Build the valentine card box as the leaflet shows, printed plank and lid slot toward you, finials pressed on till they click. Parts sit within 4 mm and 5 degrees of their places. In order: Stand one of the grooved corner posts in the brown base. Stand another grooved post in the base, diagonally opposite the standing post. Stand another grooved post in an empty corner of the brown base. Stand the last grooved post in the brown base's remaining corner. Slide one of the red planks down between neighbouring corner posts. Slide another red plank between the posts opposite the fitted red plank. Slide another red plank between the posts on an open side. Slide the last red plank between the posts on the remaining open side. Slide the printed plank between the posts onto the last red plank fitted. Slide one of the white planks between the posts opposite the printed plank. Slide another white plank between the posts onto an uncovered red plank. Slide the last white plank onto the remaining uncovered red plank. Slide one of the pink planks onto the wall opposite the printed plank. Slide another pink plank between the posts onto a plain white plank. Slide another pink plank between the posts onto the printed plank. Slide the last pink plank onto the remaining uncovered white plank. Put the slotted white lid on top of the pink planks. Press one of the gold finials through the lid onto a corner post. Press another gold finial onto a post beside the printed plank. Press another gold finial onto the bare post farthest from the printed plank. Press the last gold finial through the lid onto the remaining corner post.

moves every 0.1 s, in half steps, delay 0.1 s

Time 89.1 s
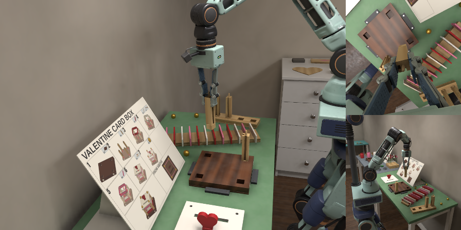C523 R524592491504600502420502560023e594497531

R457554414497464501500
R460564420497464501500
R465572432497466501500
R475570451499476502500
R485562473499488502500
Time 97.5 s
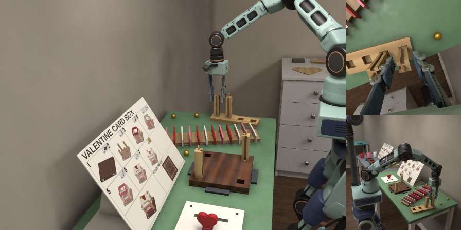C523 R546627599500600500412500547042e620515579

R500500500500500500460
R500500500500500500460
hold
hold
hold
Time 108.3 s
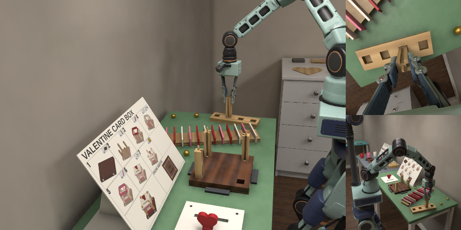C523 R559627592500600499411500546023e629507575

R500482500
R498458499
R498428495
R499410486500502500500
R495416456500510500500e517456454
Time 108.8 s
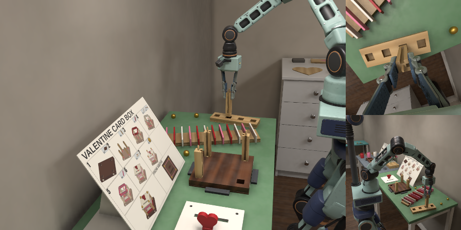C523 R559616591499600500412499547023e632500569

R494434425501520498500
R493450407501526498500
R491458398500530500500
R492464397497532501500
R492468397497532501500
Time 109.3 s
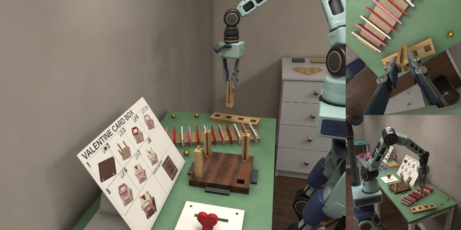C523 R557600569499600502424498564023e633487551

R493472395500532500500
R491474394500530500500
R491476394500530500500e498482443
R492480397497532501500
R491482394497532501500
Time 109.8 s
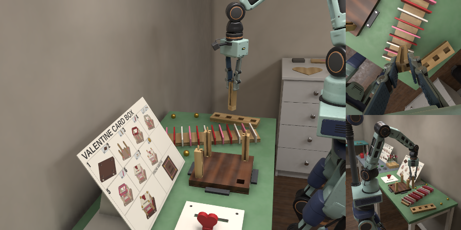C523 R555593540499600503446497584023e632481533

R492484392499530502500
R491488394500530500500
R491492394499532502500
R490494396499532502500
R491498394499532502500
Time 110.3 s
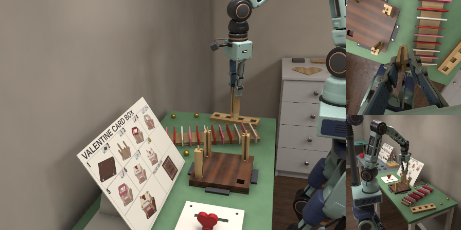C523 R552590511498600503473496596023e630479523

R491502394497530501500
R491506394497530501500
R492514392499532502500e442516497
R491522394499532502500
R491532398499532502500
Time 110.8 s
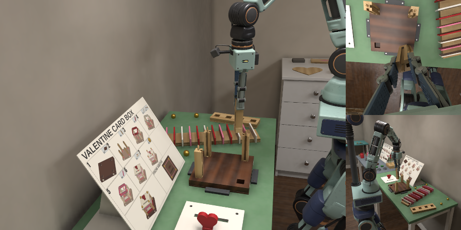C523 R550592482498600504502496600023e615483521

R492544404498532503500
R493562415498530503500
R495574433498526503500
R496574459499518502500
R500564484499510502500
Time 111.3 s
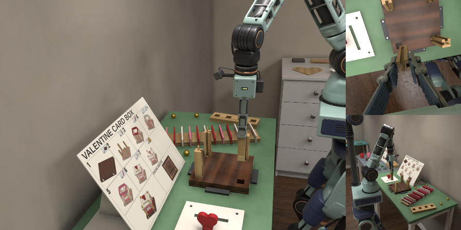C523 R548607460498600505528496596023e597492512

R501544498e476518498
R500526500
R500512500
hold
hold
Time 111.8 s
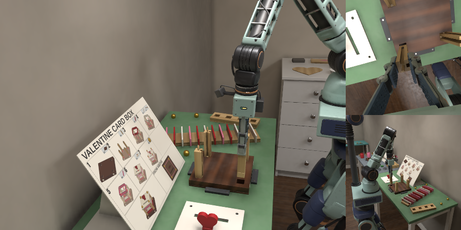C523 R548616459497600504531497595023e594494511

hold
hold
R499514502
R499528502499500502500
R500530500
R500520500
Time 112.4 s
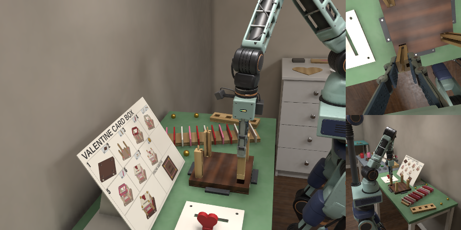C523 R548620459497600504531497595023e592496511

R502510497
R502506497
R500506500497500498500
R498510503495500497500
R497518505493500496500
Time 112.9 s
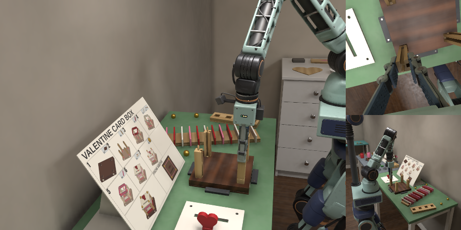C523 R548622459497600502531498595023e591497511

R497524505
R498518503497500498500
R499512502
R500506500
hold
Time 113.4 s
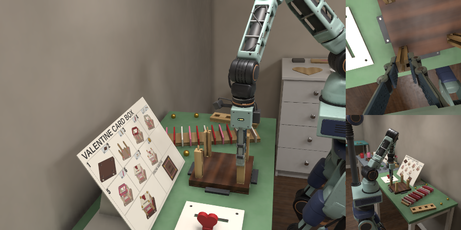C523 R548627460499600499531501595023e588499512

R500500500
hold
R500500500500500500513
hold
hold
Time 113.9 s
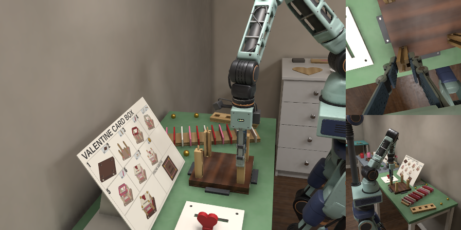C523 R548627460499600500531501595036e588499512

hold
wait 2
R500482500
R500460500
R500432504500504500500
R500410512500510500497e550462521
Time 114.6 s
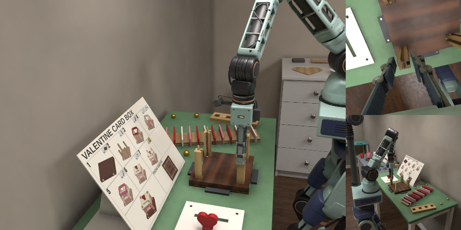C523 R548621460499600500531501595036e593495514

R499404530500520500500
R500412548501528498496
R504426566499532497500
R504440583499534497497
R504460594501534498500
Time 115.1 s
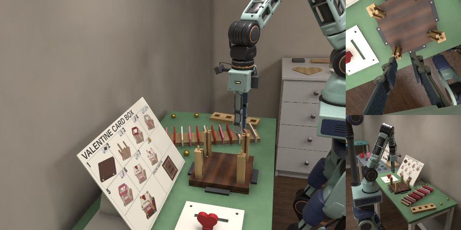C523 R548598472499600499551501586030e612484519

R505476601501534498500
R505490604501534498500
R504500606501534498496
R505512601501532498500
R505520601501532498500
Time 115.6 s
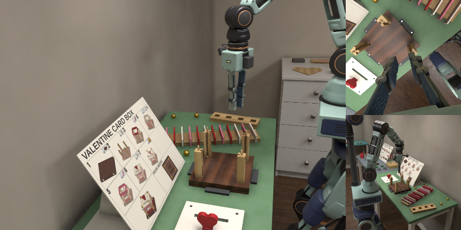C523 R549594500499600499576501565025e623480521

R506528600501534498497
R505536597502534501496e494508531
R504546594503532499500
R505554588503532499500
R504562583502534501500
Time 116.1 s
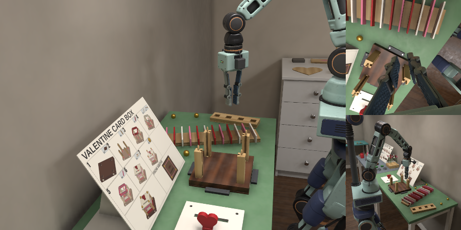C523 R551604526500600499592500539020e621483530

R503570575502534501500
R504580566502534501500
R502586554503532499500
R504586537503526499500
R502582524502522501500
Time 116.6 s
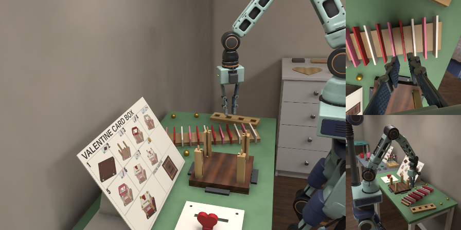C523 R552625544501600500600499509020e609491541

R500562512502514501500
R501538503
R500516500
R500504500
hold
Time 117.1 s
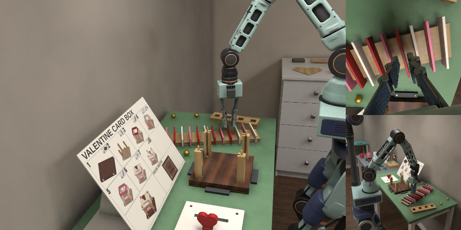C523 R552637547500600500600500500020e602496543

hold
R500512500
R500526500499502502500e488516514
R500536500
R500536500500500500500
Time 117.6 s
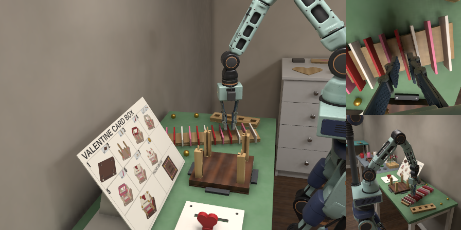C523 R552642547500600500600500499020e600498545

R498528499
R500518500
R502508501
R500502500
hold
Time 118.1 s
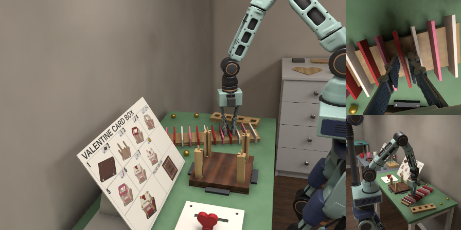C523 R552646547500600500600500500020e597501545

R500500500500500500479
hold
hold
hold
hold
hold
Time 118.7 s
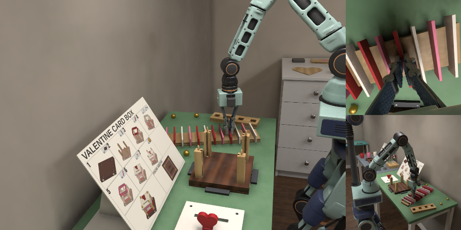C523 R552646547500600500600500500005e597501545

hold
hold
R500482500
R498460499500498500500
R498436495500490500500
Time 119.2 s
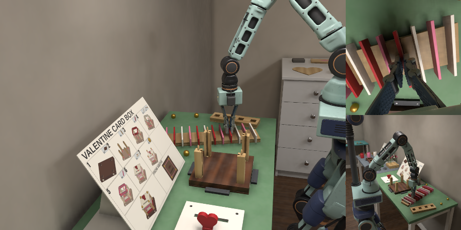C523 R552642547500600500600500500005e599498544

R499422490500480500500
R498418483498470499500
R495426476498464499500
R492432470498464499500
R490434465498464499500e534478485
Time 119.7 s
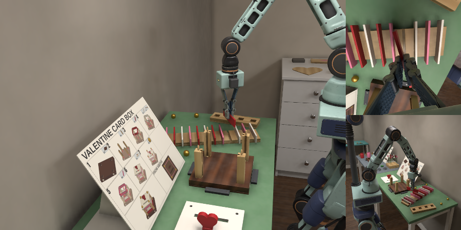C523 R551622541499600500596501527005e612489539

R490436457500464500500e530480483
R491442456500464500500
R489446450498464499500
R487446446498464499500
R487450442500464500500
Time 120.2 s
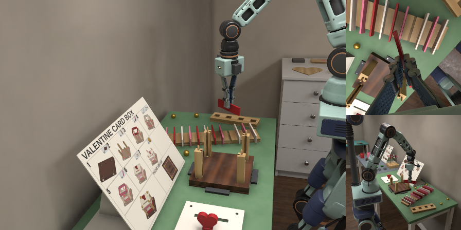C523 R548605528500600500582500558005e619484533

R486456439500464500500
R485464437498464499500
R486472432498464499500
R485484429500464500500
R485498429500464500500
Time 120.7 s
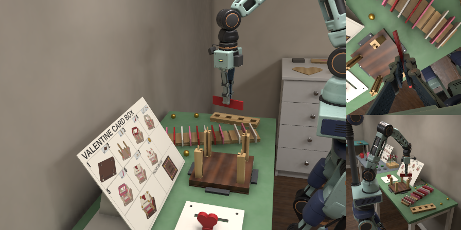C523 R544596511500600500557500582005e619483528

R485522437498464499500
R488544447498466499500
R492554466499472502500e458524518
R496552482499480502500
R501540494499490502500
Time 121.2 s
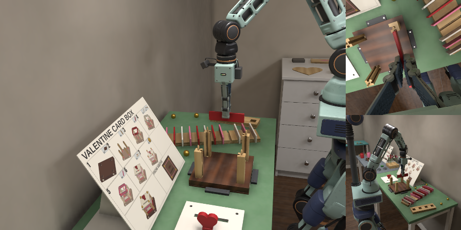C523 R542607499500600500532500595005e607489531

R501526498
R500512500
hold
hold
hold
R502510501
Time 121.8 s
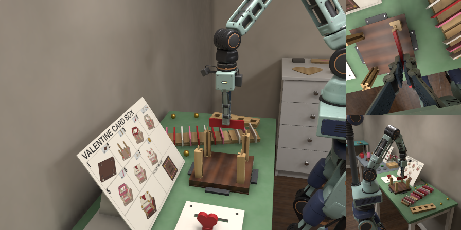C523 R542610498500600500531500595005e605490531

R501520503
R499522502499498502500
R500518500
R501518498500500500500
R500518500
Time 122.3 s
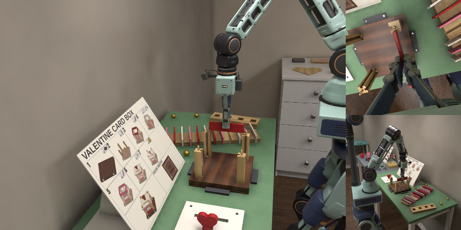C523 R542615499499600499530501595005e603492532

hold
hold
R500500500
hold
R500504500
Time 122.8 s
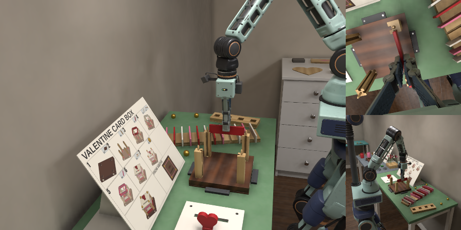C523 R542617499499600500530501595005e602492532

R500518500
R500536500
R500560500
R501576498
R501580498
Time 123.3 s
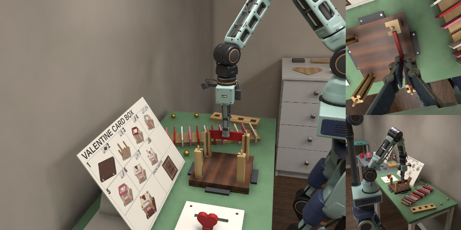C523 R542627499500600499530501595005e594498532

R500570500e458536501
R500552500e469528501
R500530500
R503512499
hold
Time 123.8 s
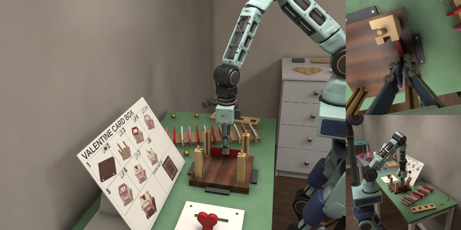C523 R542642499500600499530501595005e587504531

hold
hold
R500500500500500500512
hold
hold
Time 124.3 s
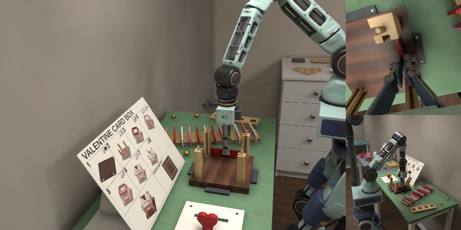C523 R542642499499600499530501595010e587504532

hold
hold
hold
R497480501
R497458501500502500500
R496434507500512500500
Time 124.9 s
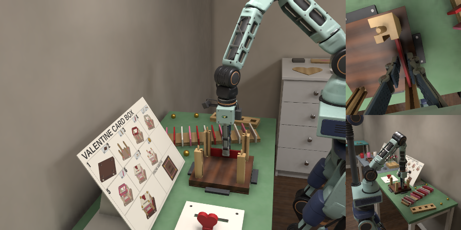C523 R541639499499600499531501595018e589501532

R494420515500524500500
R488422525500532500500
R483432534499536497500
R477444544499538497500
R471456555501538498500
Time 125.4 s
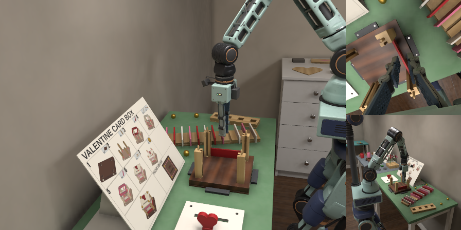C523 R539619505499600499554501584018e601493532

R468466565500538500500e510498519
R468478565500538500500e502504522
R466488568501538498500
R466498568501538498503
R465508570500538500503
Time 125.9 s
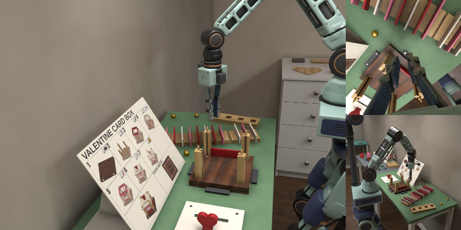C523 R530612522500600499580500560018e601494537

R466518568502538501503
R468528565502538501500
R471538559502536501500
R474548554502538501500
R477556544502538501500
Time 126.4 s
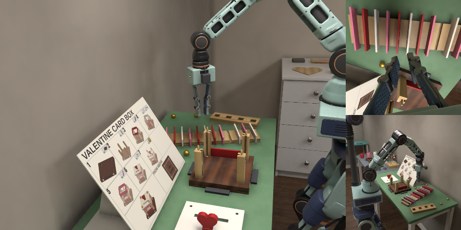C523 R522620540500600499596500528021e593502542

R483564534502536501500
R489568524502532501500e470538513
R493558512502522501500
R497538505502510501500
R500516500
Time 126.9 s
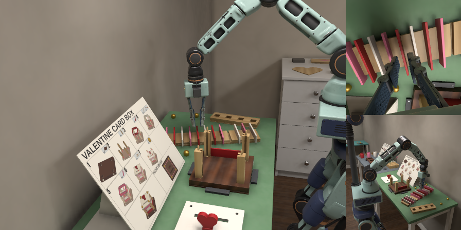C523 R518636547501600500600499501021e585511545

hold
R500500500499500502500
hold
hold
hold
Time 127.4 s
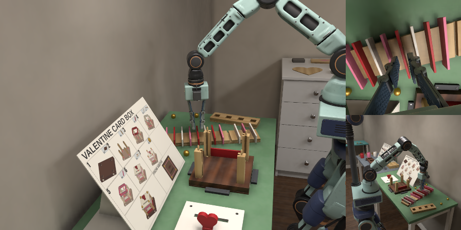C523 R518637547500600500600500500021e586511545

hold
R501512498
R501524498
R499534497501500498500
R498536499
R500528500
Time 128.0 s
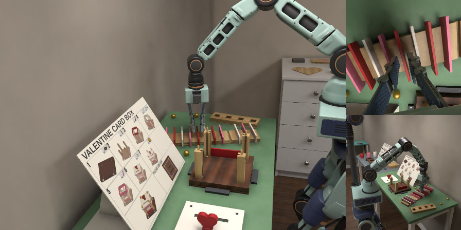C523 R518642546501600500600499500021e582515545

R502518501
R500508500
hold
hold
R500500500500500500479
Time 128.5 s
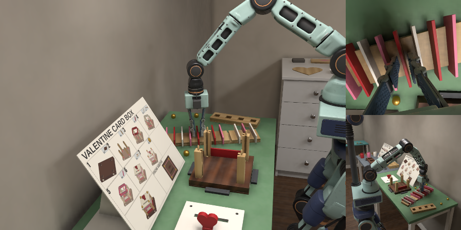C523 R518646546501600500600499500021e581516545

hold
hold
hold
hold
hold
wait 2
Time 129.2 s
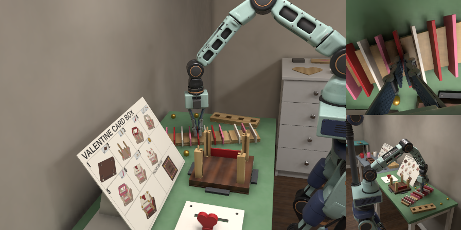C523 R518646546501600500600499500005e581516545

hold
hold
R500480500
R501456498500498500500
R501428489500490500500
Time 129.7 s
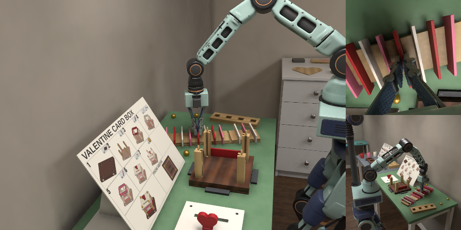C523 R518641546500600500600500501005e583513545

R504412477500482500500
R507406460500472500500e540450486
R510414446498466499500
R510424434498464499500
R513430425498462499500
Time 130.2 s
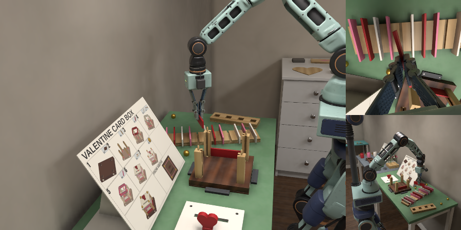C523 R520618534499600500596501527005e594500539

R513438420499462497500
R513442416499462497500
R514448411500464500500
R515452412500464500500
R516458408498462499500e510488478
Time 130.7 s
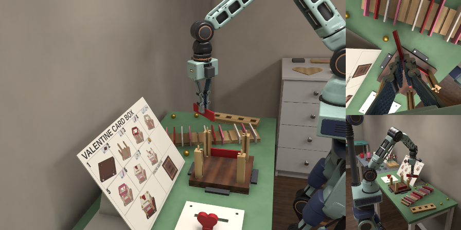C523 R524603511499600501581500558005e600493531

R516464403498462499500e505492480
R514472402498464499500
R517478401500464500500
R517490401500464500500
R516500399498462499500
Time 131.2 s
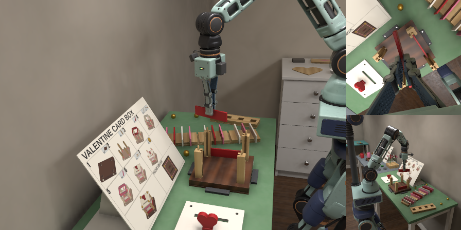C523 R528596485500600500556500583005e599492523

R515522405498462499500
R513542416497466501500
R511554440497474501500e464526486
R507554467499484502500e469524494
R502544488499492502500
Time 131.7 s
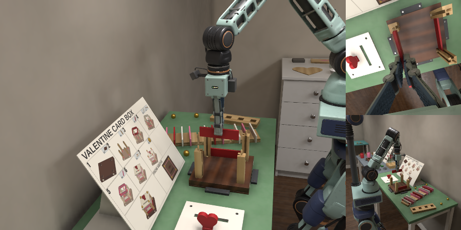C523 R531607466500600500532500595005e590498518

R501526498
R500512500
R499504502
hold
hold
hold
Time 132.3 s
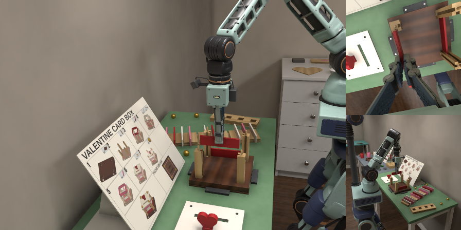C523 R531610465499600499531501595005e589499518

hold
R501510498
R502520497
R501524498
R500520500
R500518500
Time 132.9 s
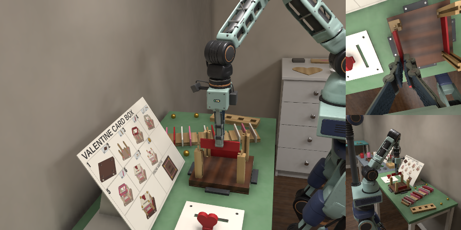C523 R531614465499600500531501595005e587500517

R500518500
R500512500
hold
hold
hold
hold
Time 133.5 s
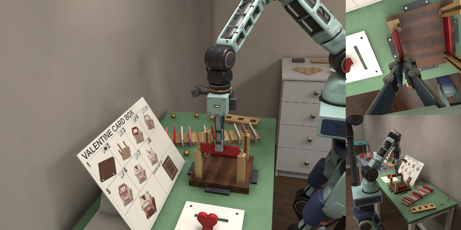C523 R531617465499600499531501595005e586501517

R500518500
R500538500
R501560498
R501576498
R500578500
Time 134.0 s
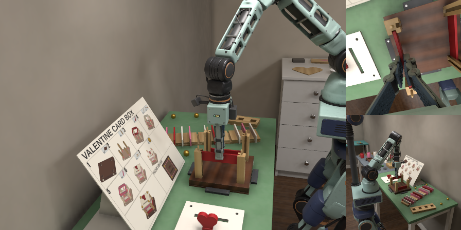C523 R531629465500600500531500595005e581506515

R500572500e467538493
R500552500
R500530500
R500514500
hold
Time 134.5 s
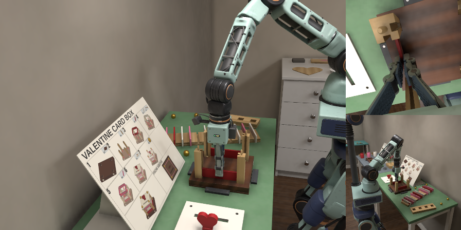C523 R531641465499600500531501595005e575513513

hold
R500502500500500500512
hold
hold
hold
hold
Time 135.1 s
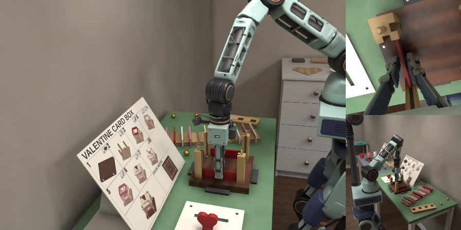C523 R531642465499600499531501595018e575513513

hold
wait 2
R500480500
R500458500500498500500
R497432505500490500500
R493416512501480498500
